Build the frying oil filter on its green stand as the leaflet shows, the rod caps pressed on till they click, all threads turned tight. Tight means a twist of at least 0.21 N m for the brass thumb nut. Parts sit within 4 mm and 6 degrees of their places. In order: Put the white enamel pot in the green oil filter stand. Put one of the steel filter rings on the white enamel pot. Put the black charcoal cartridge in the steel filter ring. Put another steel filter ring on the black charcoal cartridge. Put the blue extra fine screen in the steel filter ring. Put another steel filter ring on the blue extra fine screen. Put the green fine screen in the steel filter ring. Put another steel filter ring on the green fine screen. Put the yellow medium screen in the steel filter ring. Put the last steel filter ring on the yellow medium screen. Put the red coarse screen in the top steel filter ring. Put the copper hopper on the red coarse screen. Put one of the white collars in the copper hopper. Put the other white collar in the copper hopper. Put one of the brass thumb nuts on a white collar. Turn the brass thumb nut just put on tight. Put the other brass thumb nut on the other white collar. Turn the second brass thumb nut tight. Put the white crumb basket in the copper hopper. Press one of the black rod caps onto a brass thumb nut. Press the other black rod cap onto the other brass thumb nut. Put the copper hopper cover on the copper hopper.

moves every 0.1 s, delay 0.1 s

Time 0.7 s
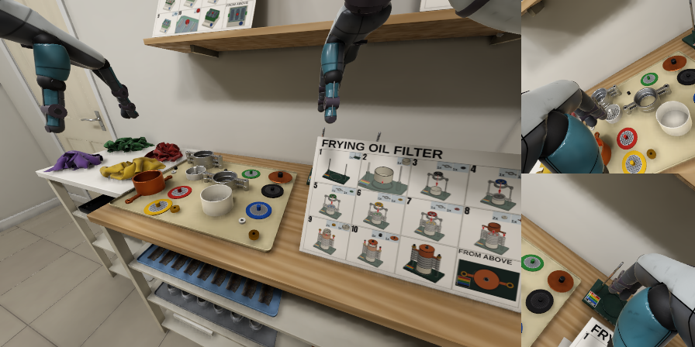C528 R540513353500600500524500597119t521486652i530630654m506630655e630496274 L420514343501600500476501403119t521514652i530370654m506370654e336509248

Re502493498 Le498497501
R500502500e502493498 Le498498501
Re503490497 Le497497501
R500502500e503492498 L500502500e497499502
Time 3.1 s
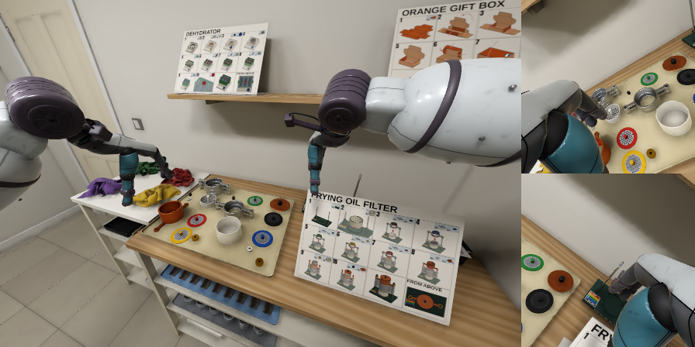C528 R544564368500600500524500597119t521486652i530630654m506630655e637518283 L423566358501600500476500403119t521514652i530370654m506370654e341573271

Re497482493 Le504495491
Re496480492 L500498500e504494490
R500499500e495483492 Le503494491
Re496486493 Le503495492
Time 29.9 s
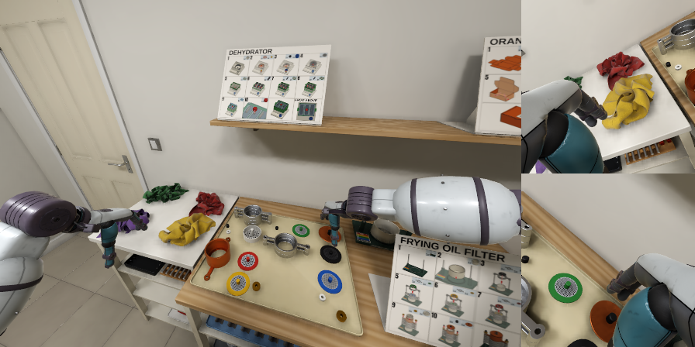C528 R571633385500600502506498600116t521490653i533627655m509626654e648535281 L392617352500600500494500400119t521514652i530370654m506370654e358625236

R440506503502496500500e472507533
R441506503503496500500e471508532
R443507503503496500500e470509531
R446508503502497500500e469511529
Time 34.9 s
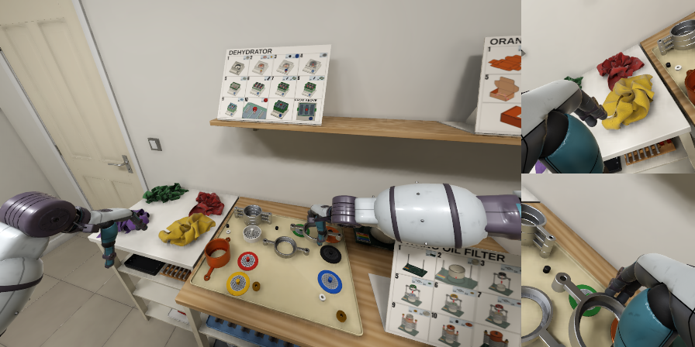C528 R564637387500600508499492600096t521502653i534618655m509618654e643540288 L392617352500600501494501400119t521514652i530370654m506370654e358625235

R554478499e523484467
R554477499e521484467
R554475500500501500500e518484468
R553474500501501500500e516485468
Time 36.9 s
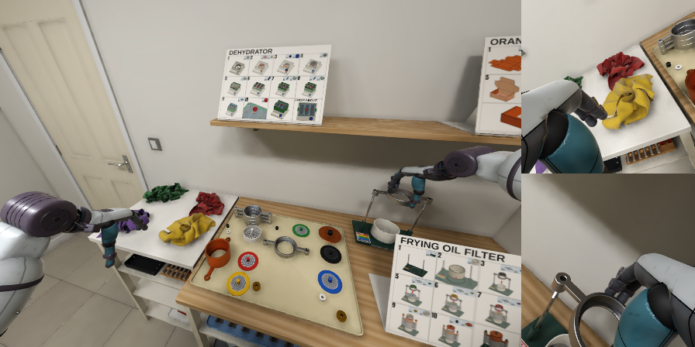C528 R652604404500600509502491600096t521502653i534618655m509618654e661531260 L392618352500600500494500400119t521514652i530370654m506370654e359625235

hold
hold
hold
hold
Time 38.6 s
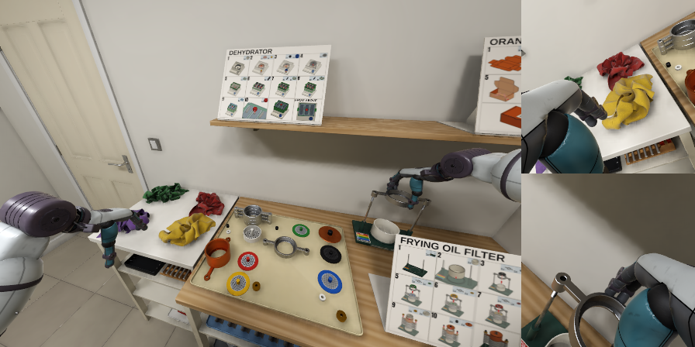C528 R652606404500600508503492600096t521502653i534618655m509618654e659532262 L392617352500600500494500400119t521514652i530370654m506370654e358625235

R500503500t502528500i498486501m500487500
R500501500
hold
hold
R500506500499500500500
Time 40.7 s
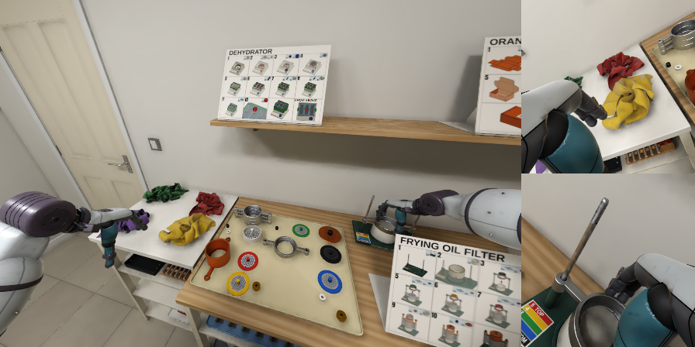C528 R652644404499600506503494600097t521501653i534619655m509619654e656548270 L392617352500600500494500400119t521514652i530370654m506370654e358625235

Rt501514501i499493501m500493500
Rt500501500i500500501m500499500
Rt500499500i500501500m500501500
hold
Rt500499500i500501500m500501500
hold
Rt500495500i500504500m500505500
Rt500492500i500503501m500509500
Ri500504500m500506500
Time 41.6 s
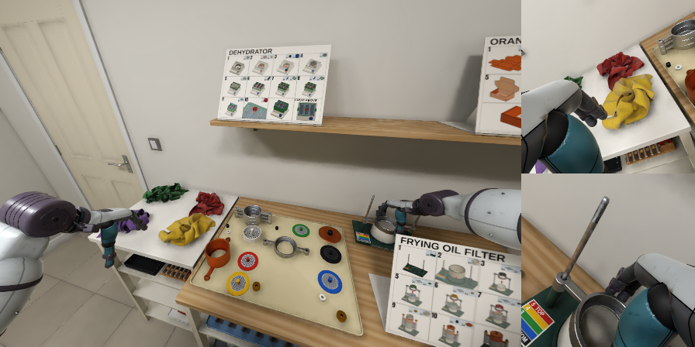C528 R652644404499600505503495600103t521498653i534622655m509622654e656548270 L392617352500600500494500400119t521514652i530370654m506370654e358625235

Rt500496500m500501500
Rm500498500
hold
hold
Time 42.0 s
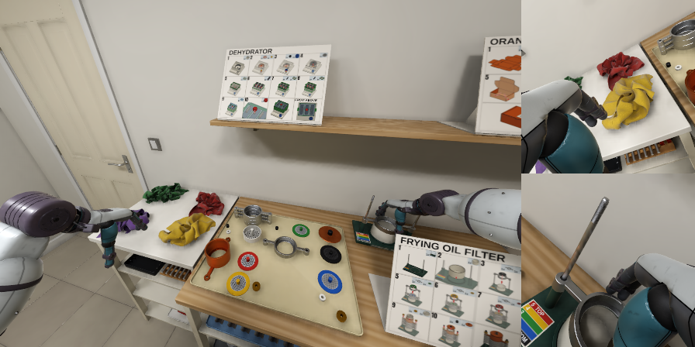C528 R652644404499600505503495600115t521490653i534626655m509626654e656548270 L392617352500600500494500400119t521514652i530370654m506370654e358625235

R500494500
R500488500
R500484500
R500486500
R500492500
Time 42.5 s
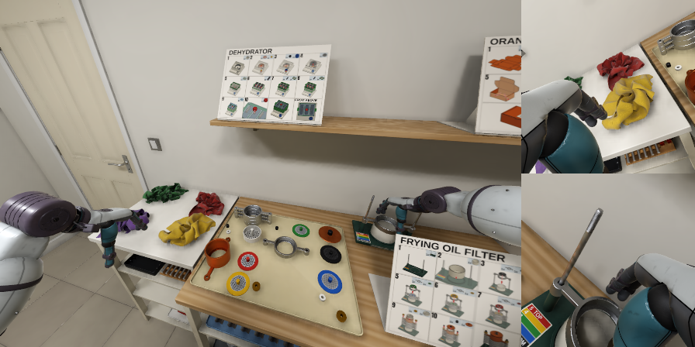C528 R652640404499600505503495600115t521490653i534626655m509626654e657546269 L392617352500600501494501400119t521514652i530370654m506370654e358625235

hold
hold
hold
hold
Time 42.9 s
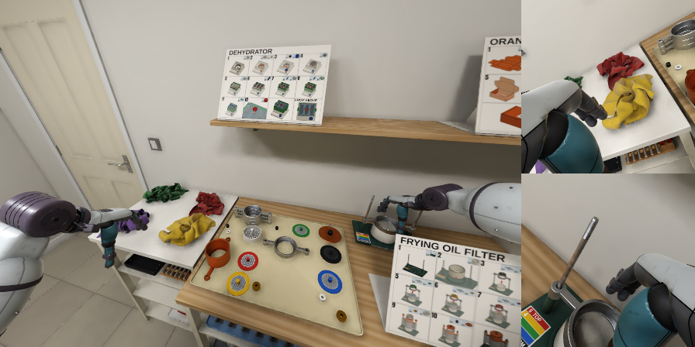C528 R652638404499600505503495600115t521490653i534626655m509626654e657545269 L392617352500600500494500400119t521514652i530370654m506370654e358625235

Ri499500500m500498500
Rt500499500i496501500m499482499
Rt500498499i492503499m498453483
Rt501497499i492503498m499438456
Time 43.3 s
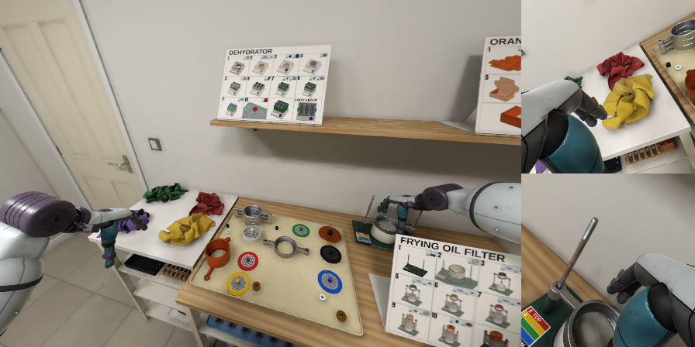C528 R652638404499600505503495600105t521489653i529628654m508602650e657545269 L392617352500600500494500400119t521514652i530370654m506370654e358625235

Rt501497499i492502498m501453443
Rm502479460
hold
Rm500499495
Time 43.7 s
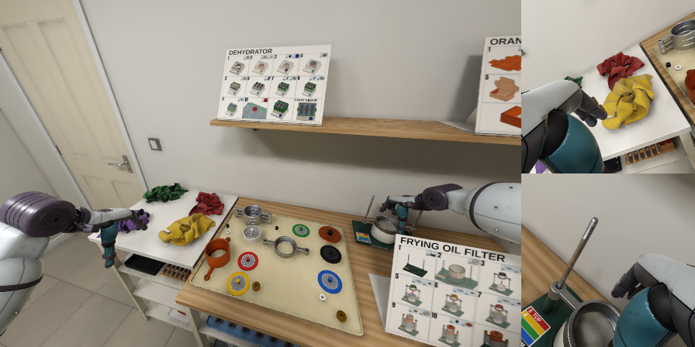C528 R652638404499600505503495600083t522487652i522624654m509555596e657545269 L392617352500600500494500400119t521514652i530370654m506370654e358625235

hold
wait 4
R498488498t500507501i500498500
R494476495500501500500t500511501i500495500e503483492
R488466490500504500500t500513501i500493500e505473487
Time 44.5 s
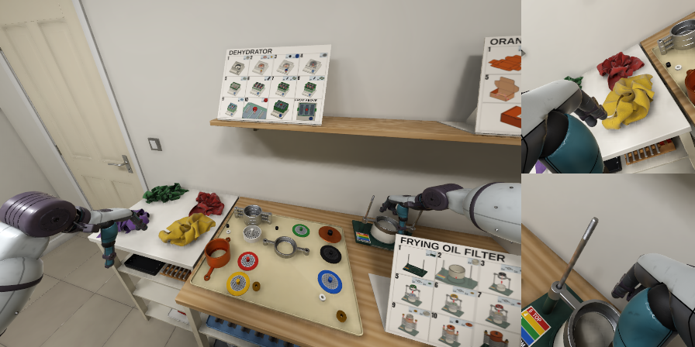C528 R651636403499600505503495600077t522490652i522620656m508555593e658543267 L392617351500600500494500400119t521514652i530370654m506370654e358625235

R481468483499508500500t499511501i499494499e506473485
R476474479498513500500t500510500e508484482
R474476479499517500500t500511500i500495499e507489482
R470480477499520500500t500510498i500493499
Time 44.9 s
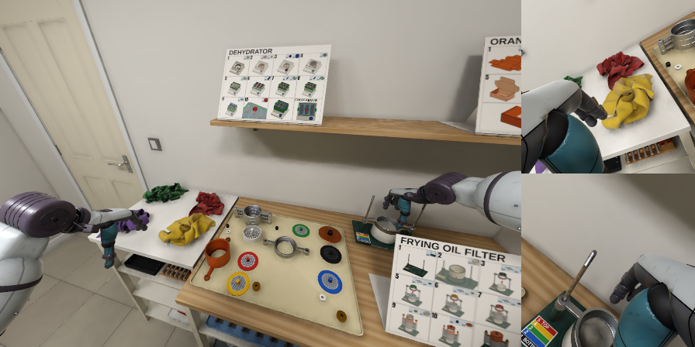C528 R645625398499600505513495599060t521503653i521612655m508555593e660536262 L392617351500600500494500400119t521514652i530370654m506370654e358625235

R464485474499521500500t500510492i500491495
R457494475498520500500t502511485i501490490
R455501477498520500500t502510483i502491486e495495510
R456510482498520500500t502507488i503491485e490497520
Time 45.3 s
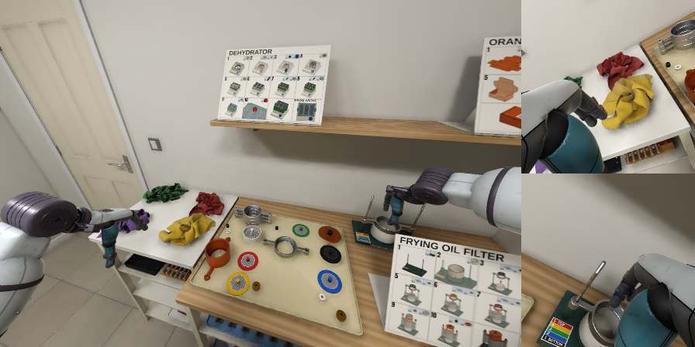C528 R629619387500600504543496590036t523520642i522598647m508555593e661532260 L392617352500600500494500400119t521514652i530370654m506370654e358625236

R457516486498521500500t500507495i502491491e486498528
R457521489498520500500t500506498i502491496e482503534
R456527490498520500500t500506499e479507539
R456529491498520500500t501506500i501495500e475510542
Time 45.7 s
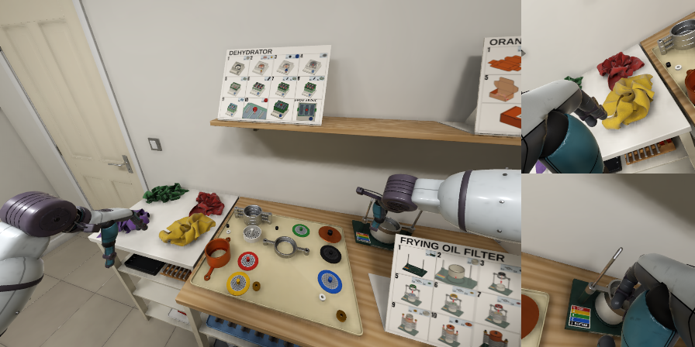C528 R614624381500600503564497577023t524528634i525588635m508555593e657532267 L392617352500600500494500400119t521514652i530370654m506370654e358625236

R457531492497521500500t501500500i501495499m500500499e472513544
R462528494498521500500t500497500i500499500m500499500e472514541
R467526495498520500500t499500500m500500501e473515537
R469526495498516500500t500501500i500499500m500500501e475516532
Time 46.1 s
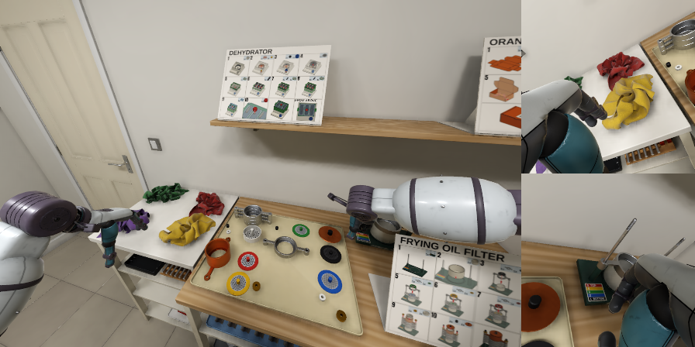C528 R597636378500600502585499552018t524530633i526582635m508554592e644539286 L392617352500600500494500400119t521514652i530370654m506370654e358625235

R470525496498511500500t501506498i501494498m500500497e476516527
R474527495499506500500t500502500i499500500m501500500e481516521
R480524496i500502501m500500501
R489516497i499503501
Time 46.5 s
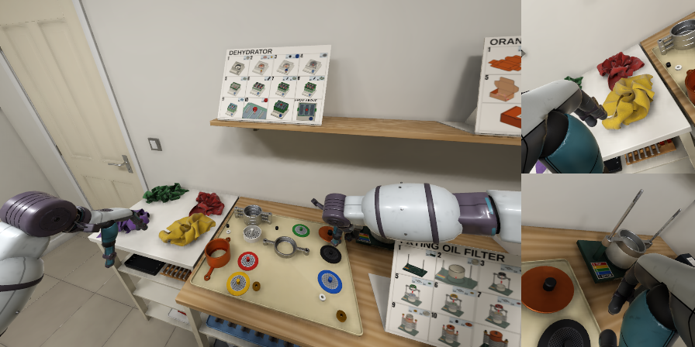C528 R586646376500600500592500540013t525534633i526581635m509554592e637545295 L392617352500600500494500400119t521514652i530370654m506370654e358625235

hold
hold
hold
R500501500
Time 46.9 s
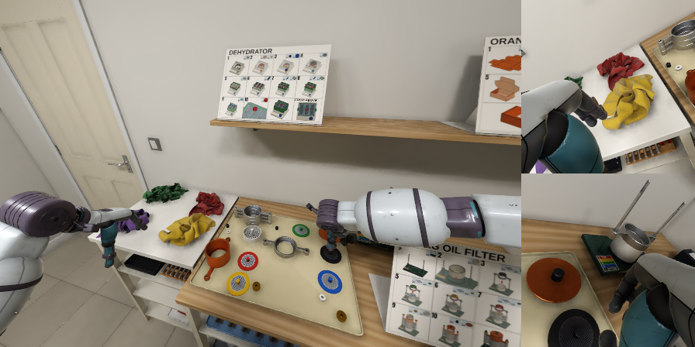C528 R584649375500600500592500540015t524533633i526582635m508554593e636546296 L392617352500600501494501400119t521514652i530370654m506370654e358625235

hold
hold
R500500501
hold
hold
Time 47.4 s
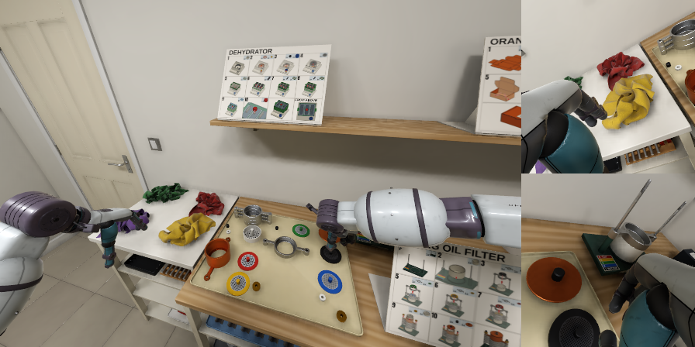C528 R584649376500600500592500540015t524533633i526582635m508554593e636546296 L392617352500600500494500400119t521514652i530370654m506370654e358625235

hold
R498510503
R497520506
R496530509e489517510
R496531510e488516511
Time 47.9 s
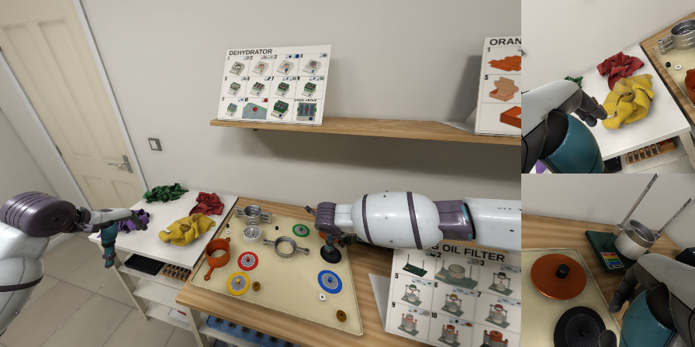C528 R583654377500600500592500540015t524533633i526582635m508554593e634549297 L392617352500600500494500400119t521514652i530370654m506370654e358625236

R496526508500500500500e489514509
R497520504e493512505
R499513503e496508502
R500512500e497507501
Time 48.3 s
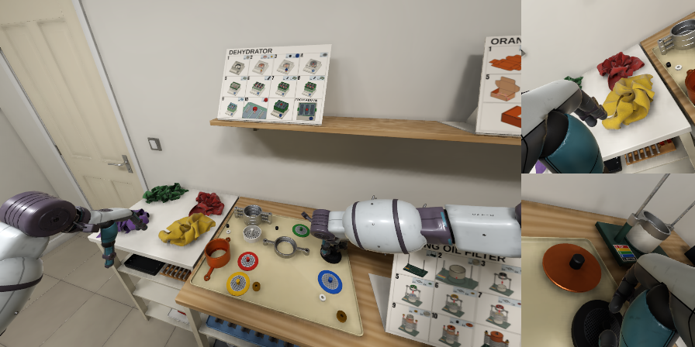C528 R582664380500600500592500540015t524533633i526582635m508554593e630554301 L392617352500600501494501400119t521514652i530370654m506370654e358625235

R500510499
hold
hold
hold
hold
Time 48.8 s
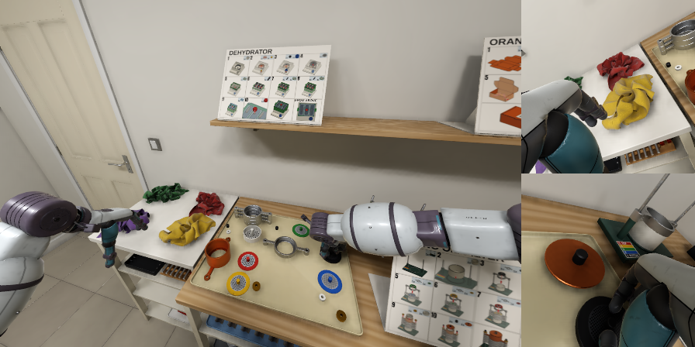C528 R582667380500600500592500540015t524533633i526582635m508554593e629557301 L392617352500600500494500400119t521514652i530370654m506370654e358625236

hold
hold
hold
R500499500
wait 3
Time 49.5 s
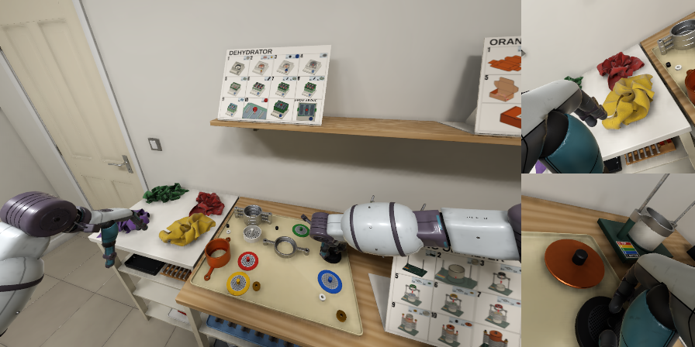C528 R581667380500600500592500540015t524533633i526582635m508554593e629556301 L392617352500600500494500400119t521514652i530370654m506370654e358625236

R501501500
R501501501t500502500i500498500
Rt500505500i501495500
hold
Ri501495500
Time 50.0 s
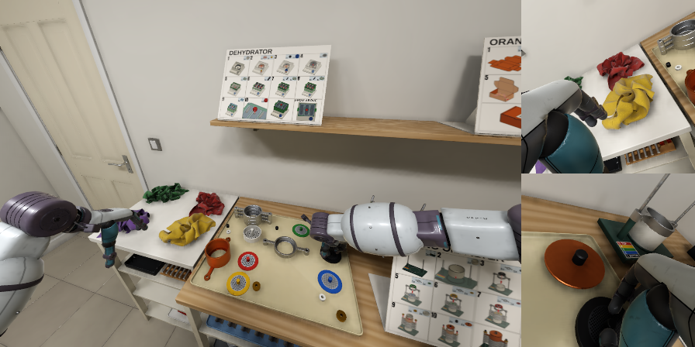C528 R582667380500600500592500540010t524536633i526579635m508554593e629557301 L392617352500600500494500400119t521514652i530370654m506370654e358625236

Rt500502500i500495500
Ri500495500
Rt500502500i500495500
Rt500503500i501495500
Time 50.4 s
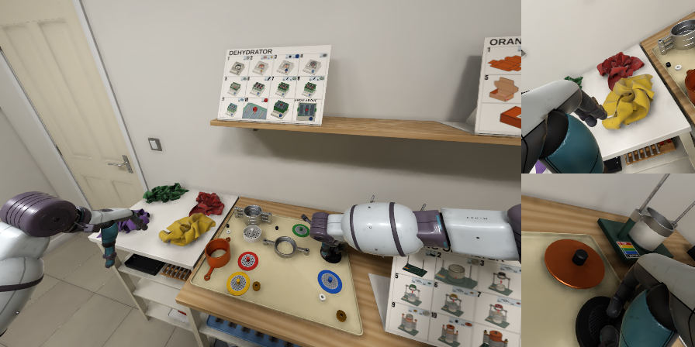C528 R582667380500600500592500540004t524539634i527573635m508554593e629557301 L392617352500600500494500400119t521514652i530370654m506370654e358625236

Rt500504500i501495500
Rt500501499i500499499
Rt500503498i500498498m500500498
Rt501505497i501496497m500499496
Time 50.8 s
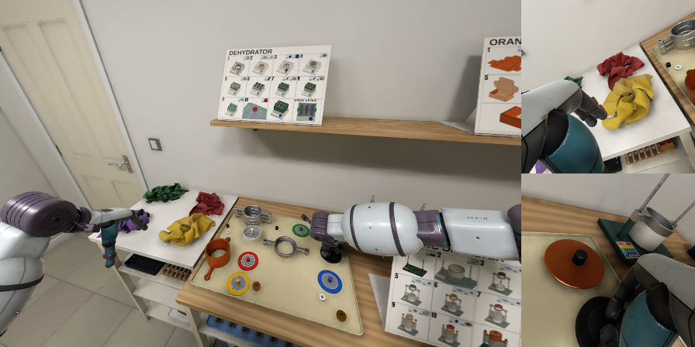C528 R582667380500600500592500540002t524540634i527571636m508554593e629557301 L392617352500600500494500400119t521514652i530370654m506370654e358625236

hold
Rt501506498i501494498m500500496
Rm500500496
Rm500500496
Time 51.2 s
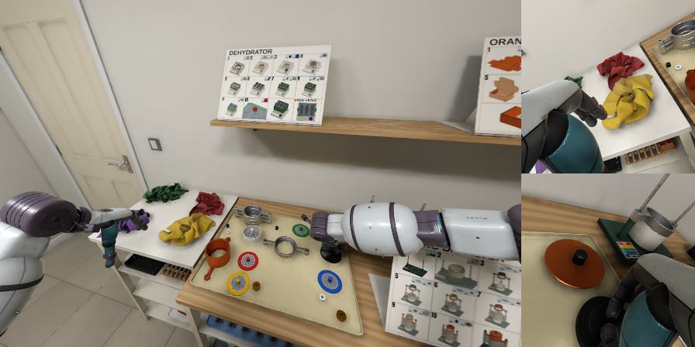C528 R582667380500600500592500540001t525541633i527570635m508554588e629557301 L392617352500600500494500400119t521514652i530370654m506370654e358625236

Rm500500496
hold
R501494500m500500496
R503483500
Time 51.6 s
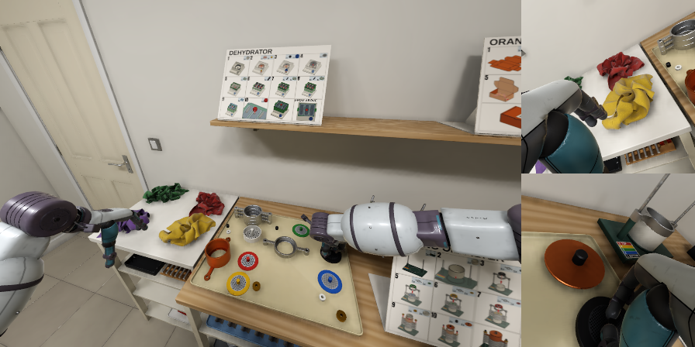C528 R582666380500600500592500540001t524541633i527570636m509554583e629556301 L392617352500600500494500400119t521514652i530370654m506370654e358625235

R510472500500499501500m500501497e512481491
R520466500500496501500
R528466500500491500500
R532469500500486500500m500501498
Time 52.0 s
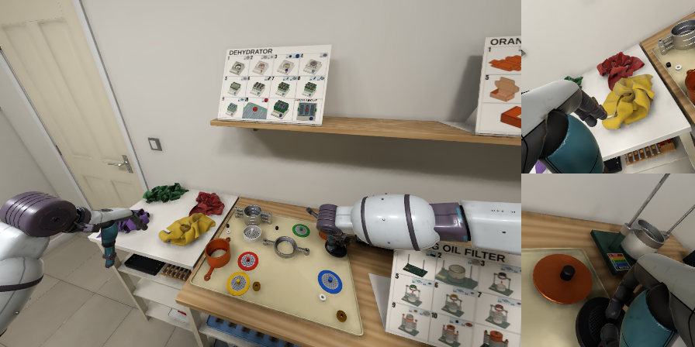C528 R587656380500600500590500543001t524541633i527570636m509555580e634550298 L392617352500600500494501400119t521514652i530370654m506370654e359625235

R535470501500482500500e530476467
R541469502500481500500e531476462
R546468505500481500500e531478459
R550471508500481500500e528484460
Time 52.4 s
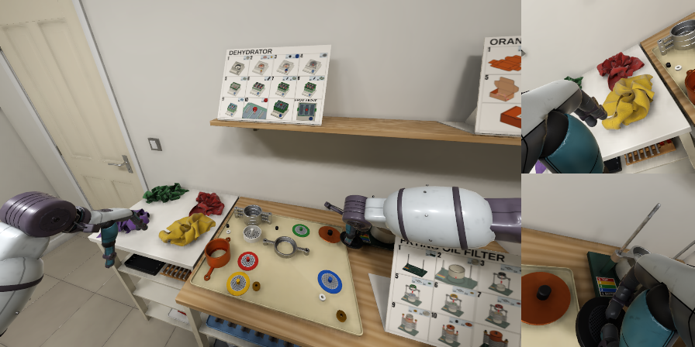C528 R602643381500600500577500564001t524541633i527570636m509556578e646541285 L392617352500600501494501400119t521514652i530370654m506370654e359625235

R551478513500480500500e524490464
R553483518500480501500e519494470
R553490523500481501500e513498478
R553495527501482500500e507501488
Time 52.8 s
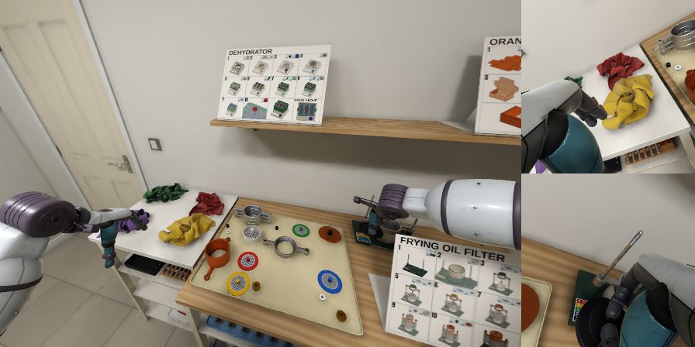C528 R622635387500600499557501582001t524541633i527570636m509556578e655536271 L392617351500600501494501400119t521514652i530370654m506370654e358625235

R549499529501482500500
R545503527501481501500
R540505525501482501500
R537506523501486500500
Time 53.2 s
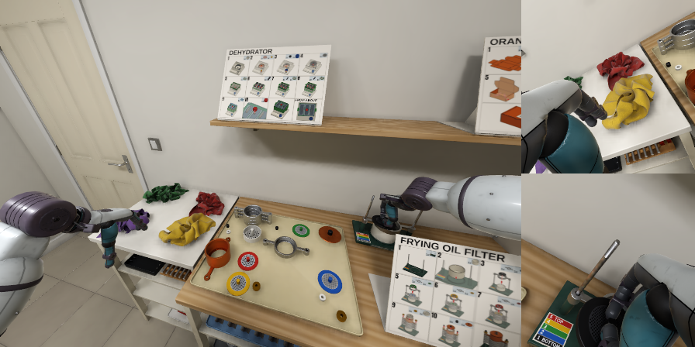C528 R643635399500600499530501595001t524541633i527570636m509556578e657538269 L392617352500600500494500400119t521514652i530370654m506370654e358625235

R530510519501491500500
R522515514501495500500e494512511
R513514509
R506507505
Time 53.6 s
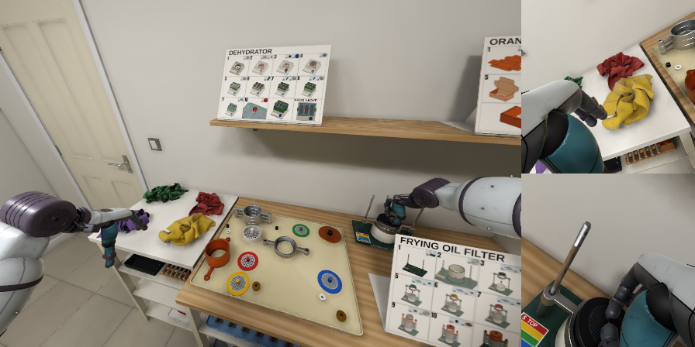C528 R652639405500600499521500598001t524541633i527570636m509556578e654543273 L392617352500600500494500400119t521514652i530370654m506370654e358625235

hold
hold
hold
hold
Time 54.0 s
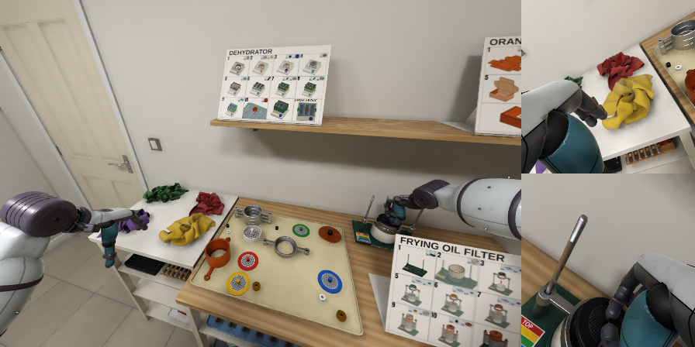C528 R653640406500600500522500598001t524541633i527570636m509556578e654544274 L392617352500600500494501400119t521514652i530370654m506370654e358625236

hold
R500505500503501499500
R500509500505500499500
R499512499
R500511500
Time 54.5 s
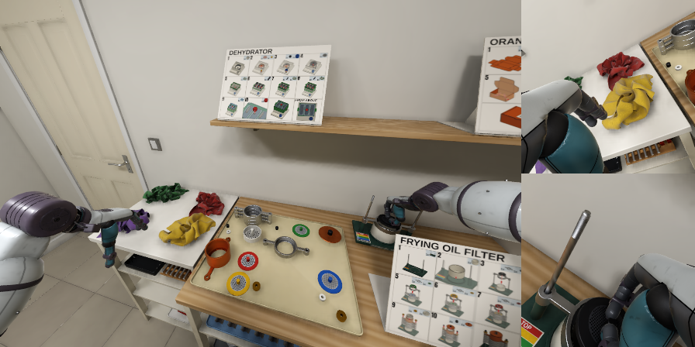C528 R653642406501600503522497597001t524541633i527570636m509556578e655544273 L392617352500600500494500400119t521514652i530370654m506370654e359625235

R500511500
R500512500
R499508500
hold
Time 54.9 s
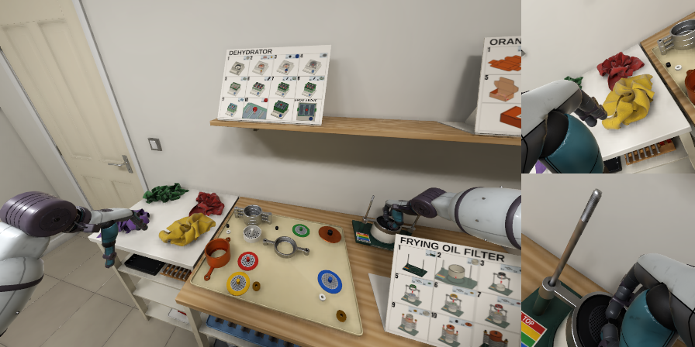C528 R653646406501600504522496598001t524541633i527570636m509556578e654547273 L392617352500600500494500400119t521514652i530370654m506370654e358625235

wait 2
R500500500
R500499500t501503499i501496498
Rt500501499i500498499
Rt500499500i500501500
